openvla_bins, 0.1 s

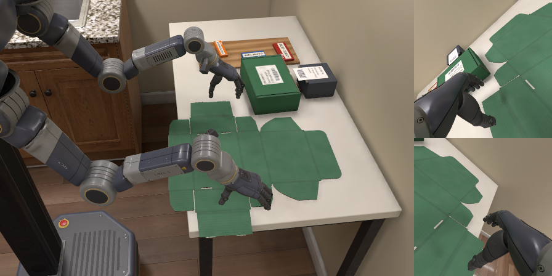R 98 167 1090, -5 71 70, 99 -4 11, 96, tips 15 -11 123, 21 105 125, 4 105 125, -13 105 122, -28 104 103. L 62 -153 1422, -5 71 70, -100 2 -9, 80, tips 15 0 125, 21 -94 126, 4 -94 126, -13 -95 122, -28 -96 107. Base. Camera 973, 0 -71 -71

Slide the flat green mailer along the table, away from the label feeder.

128 136 136 128 130 130 221 128 129 130 128 131 129 128 133 128 128 131 128 128 131 127 128 136 134 128 128 128 212 128 128 128 128 128 128 128 128 128 128 128 128 128 128 128 128 128 128
